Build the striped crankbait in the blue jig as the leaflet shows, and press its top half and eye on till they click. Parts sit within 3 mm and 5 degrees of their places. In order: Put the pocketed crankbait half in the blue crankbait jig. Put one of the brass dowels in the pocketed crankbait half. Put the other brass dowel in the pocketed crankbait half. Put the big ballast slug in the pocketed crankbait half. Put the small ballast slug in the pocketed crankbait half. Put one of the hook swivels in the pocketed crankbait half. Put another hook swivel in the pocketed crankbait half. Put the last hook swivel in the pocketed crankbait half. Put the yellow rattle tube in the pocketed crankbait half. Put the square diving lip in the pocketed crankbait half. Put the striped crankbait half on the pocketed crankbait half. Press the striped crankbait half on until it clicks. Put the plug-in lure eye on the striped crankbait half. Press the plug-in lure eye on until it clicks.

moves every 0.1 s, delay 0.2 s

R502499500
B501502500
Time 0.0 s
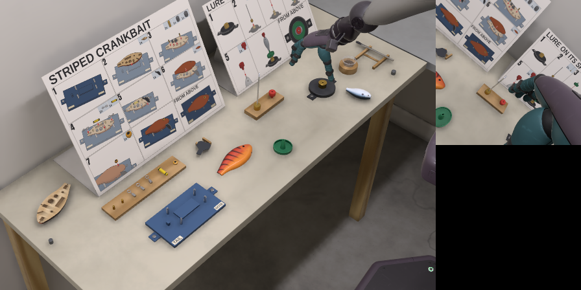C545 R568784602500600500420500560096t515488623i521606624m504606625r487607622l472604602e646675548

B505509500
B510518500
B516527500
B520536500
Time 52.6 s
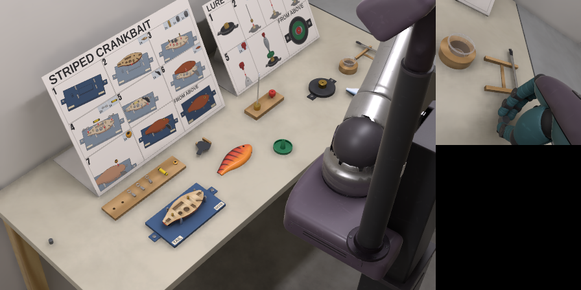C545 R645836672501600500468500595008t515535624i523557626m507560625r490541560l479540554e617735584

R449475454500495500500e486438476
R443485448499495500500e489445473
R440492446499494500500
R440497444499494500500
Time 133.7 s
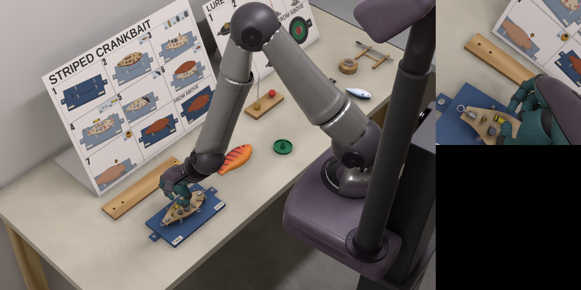C545 R479835529505599490429511569006t518532606i518562608m506543574r490540566l479539559e524697529

R501489500
R501489500
R501491500
R501493500
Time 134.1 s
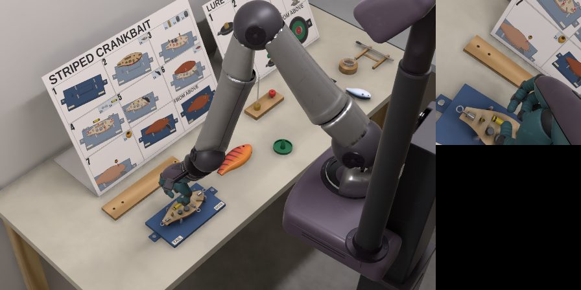C545 R479832529505599490429511569006t518532606i518562608m506543574r490540566l479539559e526695528

hold
hold
hold
hold
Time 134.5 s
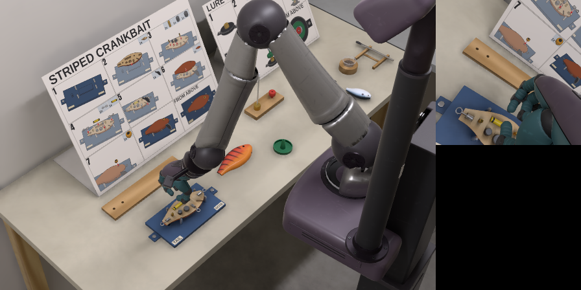C545 R479831529505599490429511569006t518532606i518562608m506543574r490540566l479539559e527694527

B495500500
B483502500
B468504500
B457505500
B456505500
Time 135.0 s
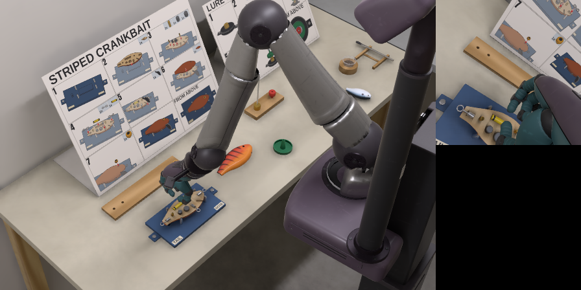C545 R482831526505599490429511569006t518532606i518562608m506543574r490540566l479539559e532693522

B464504500
R499501503 B480503500
hold
hold
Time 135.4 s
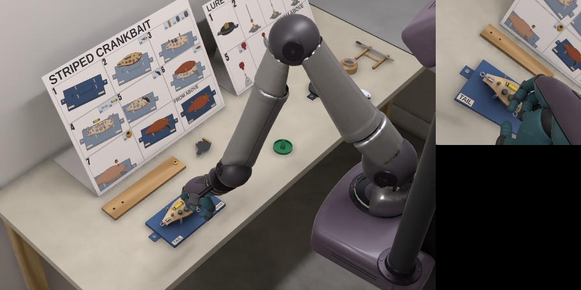C545 R496830513505599490428510569006t518532606i518562608m506543574r490540566l479539559e543694511

hold
hold
hold
hold
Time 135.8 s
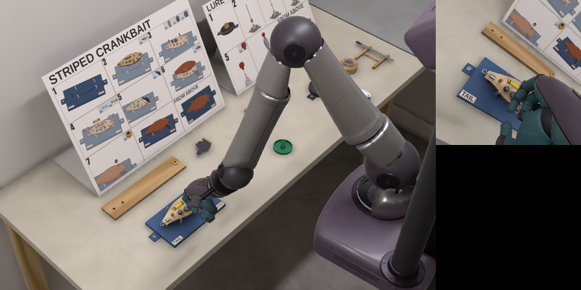C545 R495831514505599490429511569006t518532606i518562608m506543574r490540566l479539559e543693512

hold
R501499502t500499500i500501499
R502495508500499500500t499488501i498513499
R502491517501497501500t498486501i498516499
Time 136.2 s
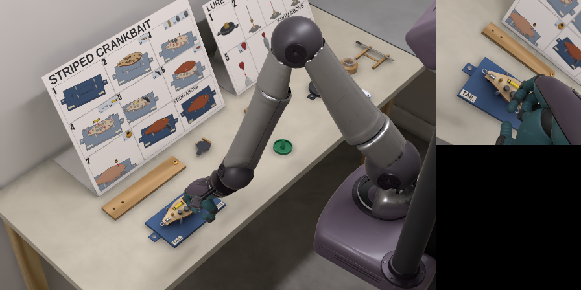C545 R495830514505599490429511569006t518532606i518562608m506543574r490540566l479539559e543693512

R502490534502494501500t498488501
R502492551502492501500t498494500
R502495568502491501500
R502497578502489502500
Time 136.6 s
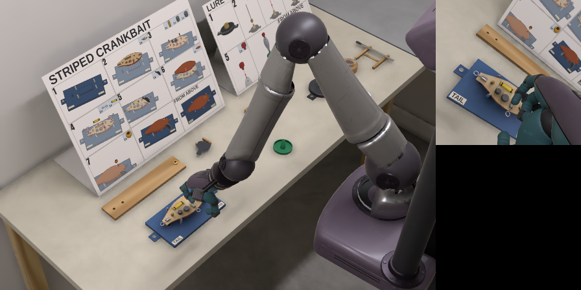C545 R495828522505600492425509566028t516518608i516578607m506543574r490540566l479539559e546692515

R503498584503489502500t501499499
R504499586503488502500
R504499587503488503500
R504500587503488503500
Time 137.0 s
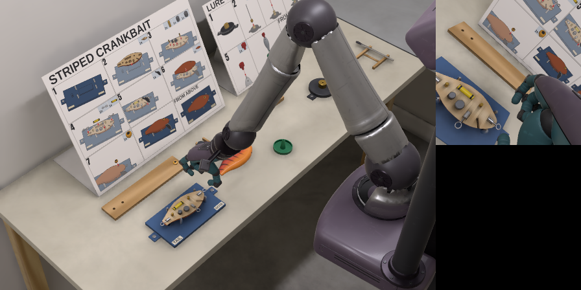C545 R495828547504600495418506556029t516516607i516578607m506544574r490540566l479539559e554694531

R504503584503489503500
R504506579503490503500
R503510565502491502500
R503513551502493502500
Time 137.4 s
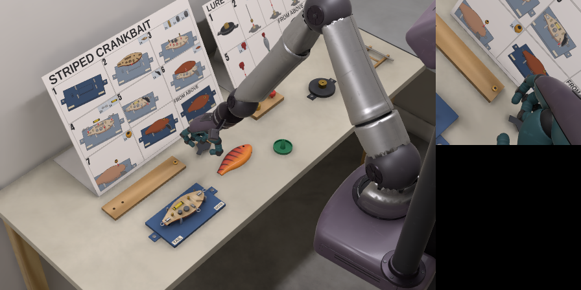C545 R495828574502600498411503545029t516516607i516578607m506544574r490540566l479539559e565701550

R502515533501495502500
R502516519501496502500
R501513508
R501510503
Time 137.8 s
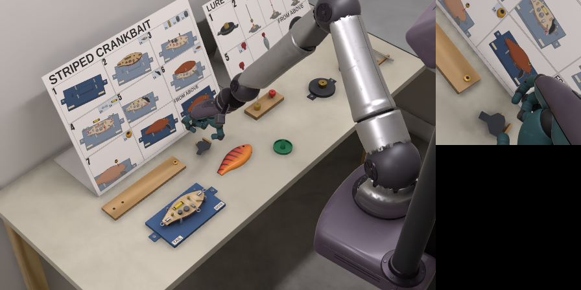C545 R496833588501600499408501539029t516516607i516578607m506544574r490540566l479539559e571710561

hold
hold
hold
hold
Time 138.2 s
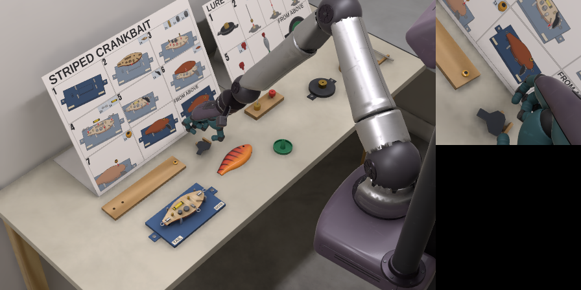C545 R496836589500600500407500538029t516516607i516578607m506544574r490540566l479539559e572713563

hold
hold
hold
R500500498
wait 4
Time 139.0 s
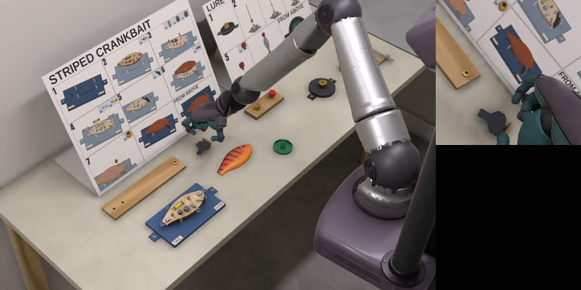C545 R495836588500600500408500538029t516516607i516578607m506544574r490540566l479539559e572713563

R500509500
R499518501500499500500
R498524501
R498523501501499500500
R499518500
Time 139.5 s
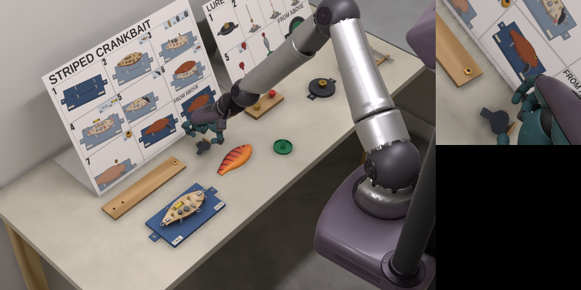C545 R495840588500600500407500537029t516516607i516578607m506544574r490540566l479539559e571717565

R500512499
R501507500
R501503499
hold
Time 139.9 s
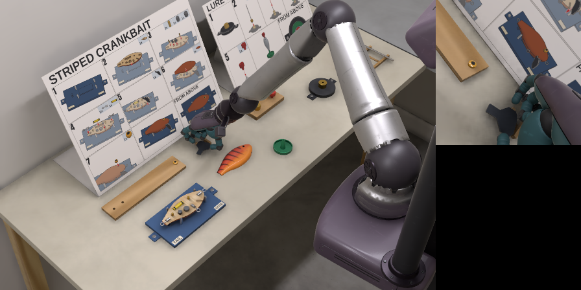C545 R495845589500600500407500537029t516516607i516578607m506544574r490540566l479539559e570721567

hold
Rt500505500i500494501
Ri501490501
Ri500495500
Rt501503500i501495500
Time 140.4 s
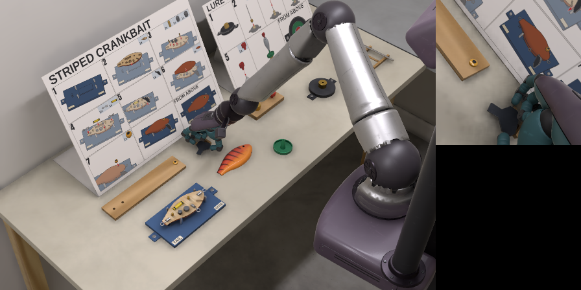C545 R495846589500600500407500537023t516520607i516573608m506544574r490540566l479539559e570722567

Rt500499499i500498499
Rt500501499i501496499m500500499r500500498l500500499
Rt499501499i500497499m500500497r500500497l501500497
Rt500502500
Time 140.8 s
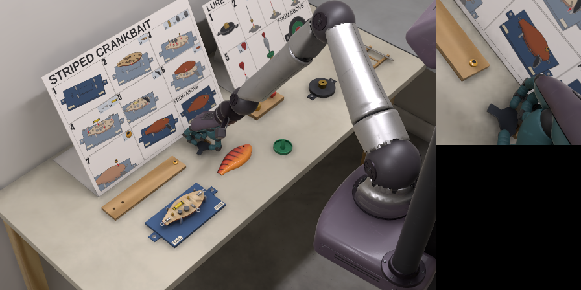C545 R495846589500600500407500537022t517520606i517570608m506544574r490540566l479539559e570722567

Rm500500497r500500497
Rm500500497l500501498
Rr500501498
hold
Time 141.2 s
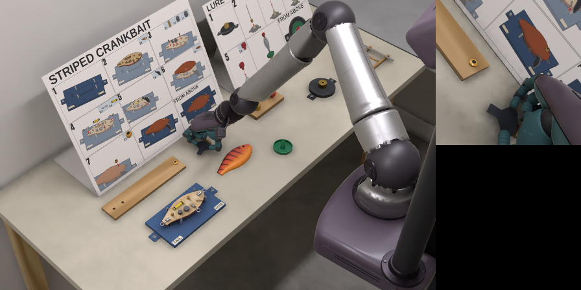C545 R495846589500600500407500537022t517520607i517570608m506544570r490540562l479539556e570722567

hold
R501496500
R500492499
R500484496
R498477490
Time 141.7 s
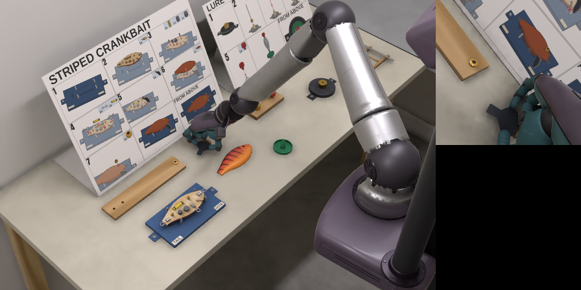C545 R495845589500600500407500537021t517520607i517570608m506544568r491541561l479540555e571721567

R493471475500501500500
R488469458
R483474442500502499500
R480482431e465471458
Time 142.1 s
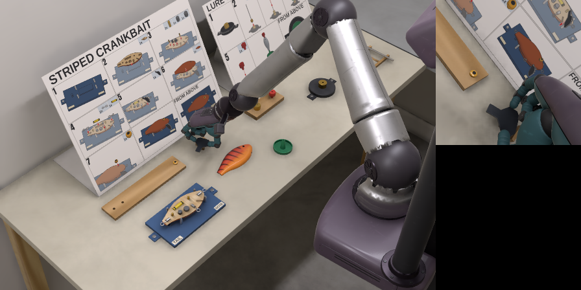C545 R493837583500600500407500538021t517520607i517570608m506544568r491541561l479540555e568713561

R479490425500502500500e461478457
R478495423500502500500e460484456
R479498423500502500500
R478499423500502500500t499502499i501496499m500500499r499501499l500500499
